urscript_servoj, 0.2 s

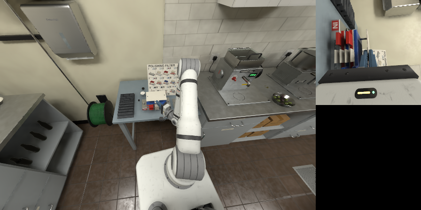R joints 18 58 136 -47 -100 79, 547 6 974, 89 46 0, -1 0 100, 3. Torso joints 594. Base. Camera -2 132 1620, 62 -15 -77, -23 -97 0
servoj([0.3224, 1.0195, 2.3755, -0.8180, -1.7503, 1.3825])
rq_move(248)
set_torso([0.594])
set_base([0.000, 0.000, 0.0000])

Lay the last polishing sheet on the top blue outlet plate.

servoj([0.3220, 1.0323, 2.3683, -0.8181, -1.7542, 1.3780])
rq_move(255)
